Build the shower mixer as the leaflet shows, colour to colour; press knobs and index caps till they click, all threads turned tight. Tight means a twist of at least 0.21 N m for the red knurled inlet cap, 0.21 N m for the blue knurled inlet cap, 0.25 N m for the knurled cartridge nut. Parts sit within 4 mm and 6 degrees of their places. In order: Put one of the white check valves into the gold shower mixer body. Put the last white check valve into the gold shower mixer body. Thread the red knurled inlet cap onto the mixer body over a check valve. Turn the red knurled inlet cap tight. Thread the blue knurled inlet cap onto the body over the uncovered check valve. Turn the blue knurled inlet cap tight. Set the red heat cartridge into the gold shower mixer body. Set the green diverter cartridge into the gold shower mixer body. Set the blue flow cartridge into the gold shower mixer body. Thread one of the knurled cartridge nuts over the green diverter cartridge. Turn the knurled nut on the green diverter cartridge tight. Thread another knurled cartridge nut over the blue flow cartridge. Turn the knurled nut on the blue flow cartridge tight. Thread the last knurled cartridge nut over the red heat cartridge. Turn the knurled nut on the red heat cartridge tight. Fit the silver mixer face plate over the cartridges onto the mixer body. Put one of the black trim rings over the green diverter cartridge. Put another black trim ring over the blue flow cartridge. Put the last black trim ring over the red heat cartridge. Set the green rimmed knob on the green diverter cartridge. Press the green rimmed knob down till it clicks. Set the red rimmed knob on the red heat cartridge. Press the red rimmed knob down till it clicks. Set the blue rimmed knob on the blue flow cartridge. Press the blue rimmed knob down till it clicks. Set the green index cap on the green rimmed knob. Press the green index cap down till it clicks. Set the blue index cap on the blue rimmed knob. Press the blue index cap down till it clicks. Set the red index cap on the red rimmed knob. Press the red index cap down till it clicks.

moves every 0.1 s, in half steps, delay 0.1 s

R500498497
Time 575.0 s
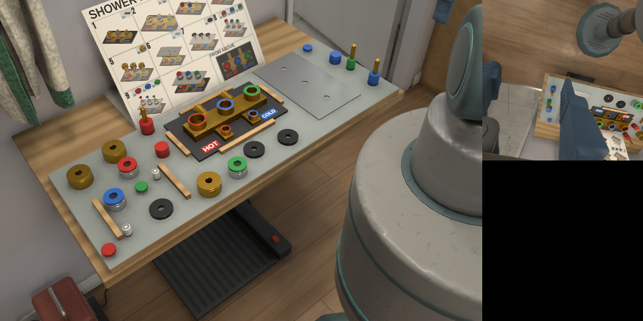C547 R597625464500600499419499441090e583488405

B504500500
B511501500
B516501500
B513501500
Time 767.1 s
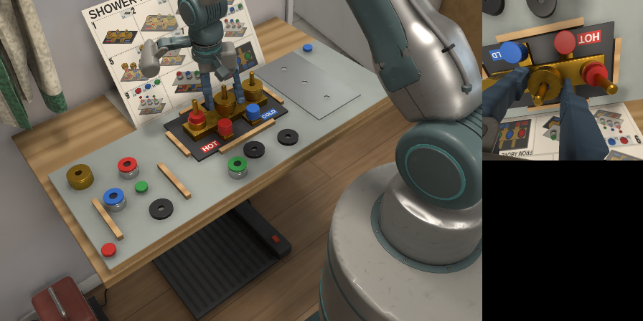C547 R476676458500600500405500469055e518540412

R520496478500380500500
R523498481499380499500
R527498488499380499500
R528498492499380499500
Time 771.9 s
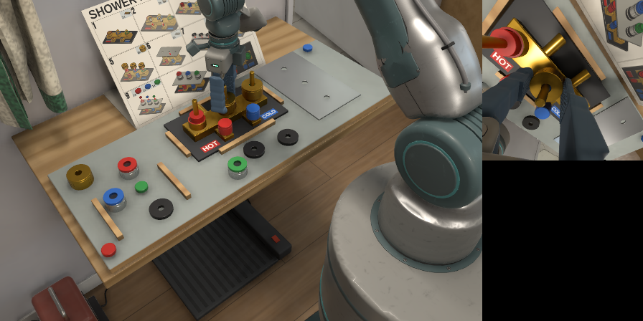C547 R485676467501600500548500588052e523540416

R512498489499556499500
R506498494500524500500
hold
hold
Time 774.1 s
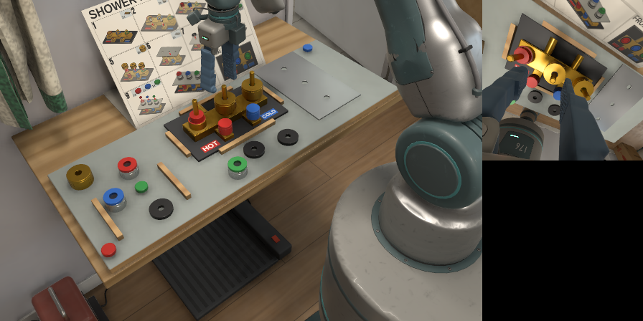C547 R483656462501600500555499584059e528530406

R418498441499416499500
R406516437499408499500
R403520440500408500500
R402518442500410503500
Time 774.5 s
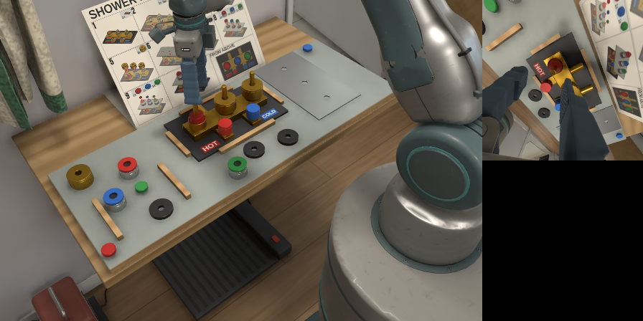C547 R468657452502600500504500600059e522531402

R402518442499412501500
R402518442499414501500
R403520440499414501500
R406518437499412501500
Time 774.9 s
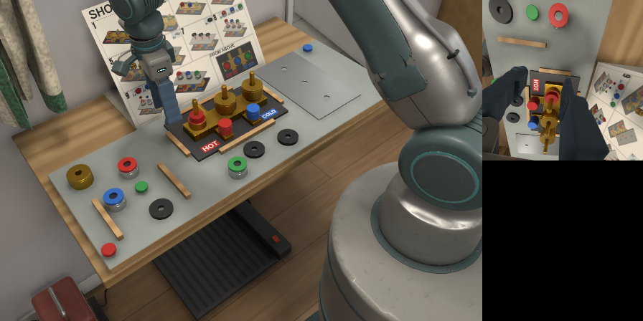C547 R448661440502600501445501583059e510537398

R409516435500412503500
R411518433499412504500
R412518432497412503500
R412520432499410501500
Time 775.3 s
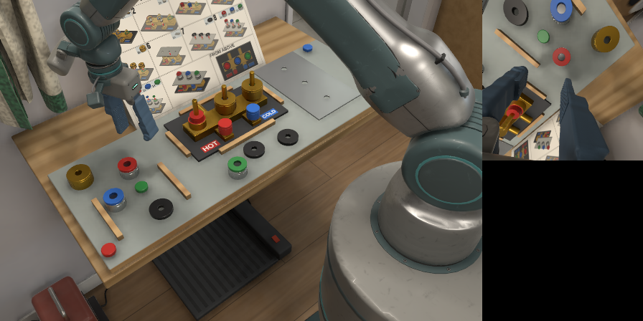C547 R429665427501600501406501535059e499544392

R409518432499406501500
R408520436499404501500
R409522443499406501500
R420528455499418501500
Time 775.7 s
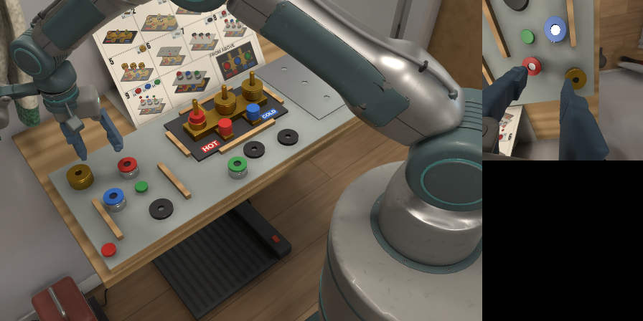C547 R410670413501600501405501469059e488554386

R437532466499434501500
R466530482500460503500
R489522494500484503500
R501510499
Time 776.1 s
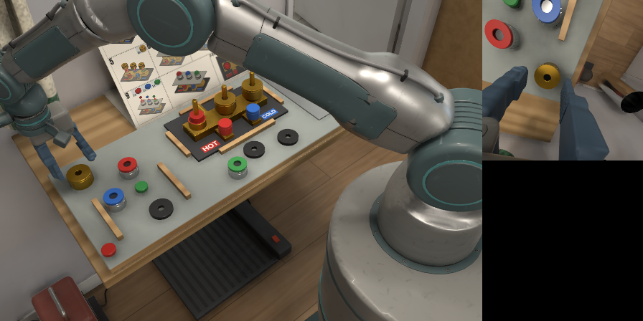C547 R398677407501600501425501434059e479568383

R503504500
hold
hold
hold
hold
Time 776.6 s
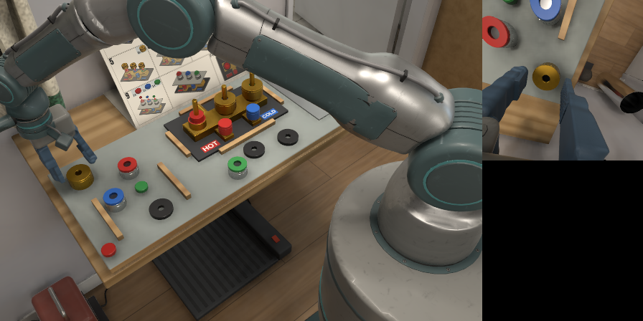C547 R398678407500600500425501434059e479568383

hold
R504494501
hold
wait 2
R504510501
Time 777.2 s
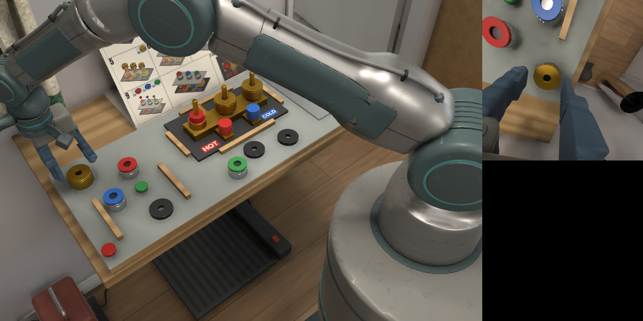C547 R399677408500600500424501434059e479568383

R507524504
R507534504
R503530503
R504522501
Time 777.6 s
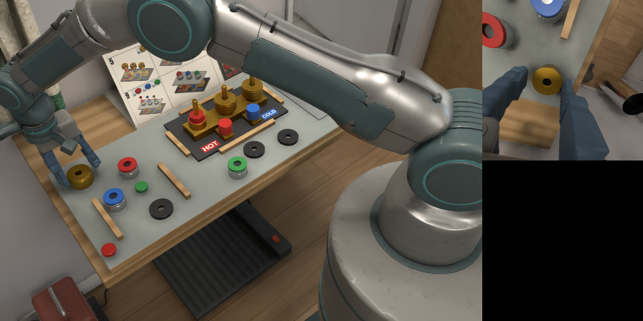C547 R399683408501600500425501434059e478570384

R506512503
hold
hold
R503496500500500500481
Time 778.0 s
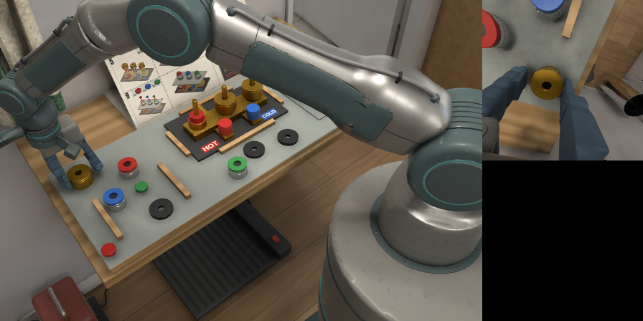C547 R399685409501600500424501434059e478572384

hold
hold
hold
hold
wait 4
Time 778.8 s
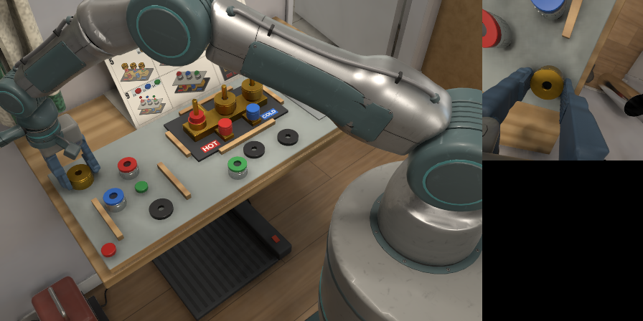C547 R399685409501600500424501434051e478572385

hold
R507484499500496500500
R516468502500486500500
R541454511500456500500
R570450521500424500500
